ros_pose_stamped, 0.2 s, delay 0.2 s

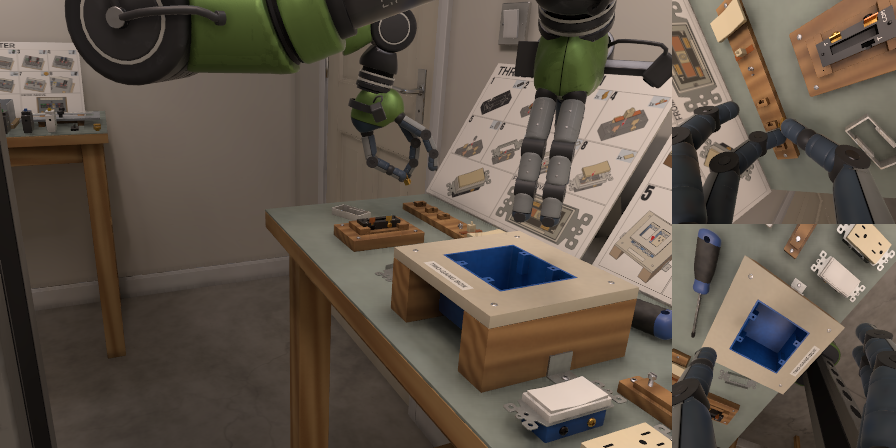R 461 -359 178, -1 0 -100, -77 -64 1, 126, tips 0 -75 146, 12 74 147, -12 74 147. L 531 58 93, 36 -25 -90, -79 42 -44, 16, tips 0 6 143, 12 -49 147, -12 -4 145. Base. Camera 80 -762 310, 35 88 -32, 93 -37 2
right_pose: {position: {x: 0.4608, y: -0.3592, z: 0.1776}, orientation: {x: 0.906, y: -0.422, z: -0.005, w: 0.001}}
right_gripper: {position: 0.1261}
right_thumb: {thumb_x: 0.0000, thumb_y: -0.0749, thumb_z: 0.1456}
right_index: {index_x: 0.0115, index_y: 0.0737, index_z: 0.1467}
right_middle: {middle_x: -0.0115, middle_y: 0.0737, middle_z: 0.1467}
left_pose: {position: {x: 0.5309, y: 0.0583, z: 0.0932}, orientation: {x: -0.495, y: 0.839, z: -0.206, w: 0.095}}
left_gripper: {position: 0.0155}
left_thumb: {thumb_x: 0.0000, thumb_y: 0.0059, thumb_z: 0.1431}
left_index: {index_x: 0.0115, index_y: -0.0494, index_z: 0.1468}
left_middle: {middle_x: -0.0115, middle_y: -0.0040, middle_z: 0.1447}
base: {forward: 0.0000, left: 0.0000, turn_left: 0.000}

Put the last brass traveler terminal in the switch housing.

right_pose: {position: {x: 0.4610, y: -0.3592, z: 0.1775}, orientation: {x: 0.906, y: -0.422, z: -0.005, w: 0.001}}
right_thumb: {thumb_x: 0.0000, thumb_y: -0.0748, thumb_z: 0.1456}
right_index: {index_x: 0.0115, index_y: 0.0736, index_z: 0.1468}
right_middle: {middle_x: -0.0115, middle_y: 0.0736, middle_z: 0.1468}
left_pose: {position: {x: 0.4871, y: 0.0263, z: 0.0898}, orientation: {x: -0.771, y: 0.620, z: -0.140, w: 0.042}}
left_gripper: {position: 0.0128}
left_thumb: {thumb_x: 0.0000, thumb_y: 0.0043, thumb_z: 0.1423}
left_index: {index_x: 0.0115, index_y: -0.0497, index_z: 0.1469}
left_middle: {middle_x: -0.0115, middle_y: -0.0016, middle_z: 0.1438}
base: {forward: -0.0001, left: -0.0001, turn_left: 0.000}
